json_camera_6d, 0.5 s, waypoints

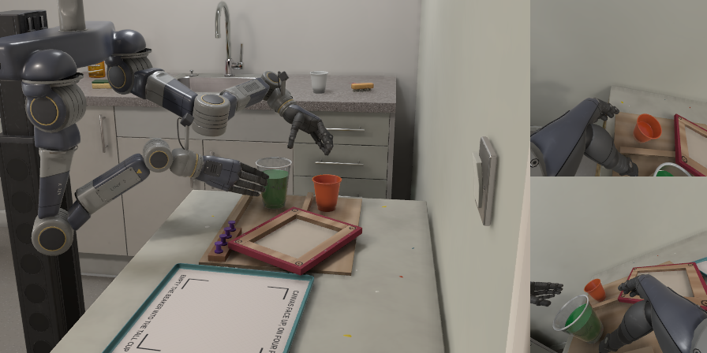R -48 -2 1633, 50 23 83, 83 12 -54, 95, tips 15 -8 124, 21 101 126, 4 102 125, -12 103 122, -28 102 103. L 124 -85 1822, 1 87 -48, -99 -7 -13, 94, tips 15 7 124, 21 -101 126, 4 -102 125, -13 -102 122, -28 -101 104. Base. Camera 646, -2 -95 -31
{"right": {"position": [-0.048, -0.002, 1.633], "rotation": [0.228, -0.965, 0.131, 0.833, 0.124, -0.539], "gripper": 0.095, "thumb": [0.015, -0.008, 0.124], "index": [0.021, 0.101, 0.126], "middle": [0.004, 0.102, 0.125], "ring": [-0.012, 0.103, 0.122], "little": [-0.028, 0.102, 0.103]}, "left": {"position": [0.124, -0.085, 1.822], "rotation": [0.149, -0.480, -0.865, -0.989, -0.067, -0.133], "gripper": 0.094, "thumb": [0.015, 0.007, 0.124], "index": [0.021, -0.101, 0.126], "middle": [0.004, -0.102, 0.125], "ring": [-0.013, -0.102, 0.122], "little": [-0.028, -0.101, 0.104]}, "base": [0.000, 0.000, 0.000]}

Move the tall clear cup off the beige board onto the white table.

{"right": {"position": [-0.034, 0.009, 1.684], "rotation": [0.224, -0.974, 0.023, 0.808, 0.172, -0.564], "gripper": 0.095, "thumb": [0.015, -0.009, 0.125], "index": [0.021, 0.103, 0.126], "middle": [0.004, 0.102, 0.125], "ring": [-0.013, 0.103, 0.122], "little": [-0.028, 0.102, 0.103]}, "left": {"position": [0.180, -0.045, 1.834], "rotation": [-0.089, -0.661, -0.745, -0.987, -0.041, 0.155], "gripper": 0.093, "thumb": [0.015, 0.008, 0.124], "index": [0.021, -0.101, 0.125], "middle": [0.004, -0.101, 0.125], "ring": [-0.013, -0.102, 0.122], "little": [-0.028, -0.102, 0.104]}, "base": [0.000, 0.000, 0.000]}
